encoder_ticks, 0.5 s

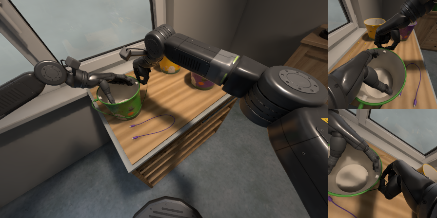R joints 110 -5 -83 56 86 -59 21, 624 187 127, -12 12 -99, 72 69 0, 0, tips 17 38 106, 18 54 110, 7 46 62, -10 43 56, -22 42 50. L joints 92 72 -70 105 106 -51 24, 548 244 120, -14 -56 -82, -97 24 0, 96, tips 13 13 121, 20 -122 114, 5 -120 115, -12 -122 111, -28 -116 93. Torso joints 106. Base. Head 9 34. Camera 229 16 461, 61 12 -78, 14 -99 -4
3302,1991,1100,2687,3021,1375,2292,0,17,38,106,18,54,110,7,46,62,-10,43,56,-22,42,50,3099,2872,1249,3245,3256,1473,2326,96,13,13,121,20,-122,114,5,-120,115,-12,-122,111,-28,-116,93,106,0,0,2048,2145,2440

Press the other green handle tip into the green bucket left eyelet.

3304,1988,1100,2694,3017,1374,2303,0,21,62,89,25,30,89,7,46,62,-10,43,56,-22,43,50,3097,2872,1247,3246,3254,1475,2328,96,15,31,112,21,-123,112,4,-125,113,-13,-126,110,-30,-121,88,105,0,0,2048,2145,2440
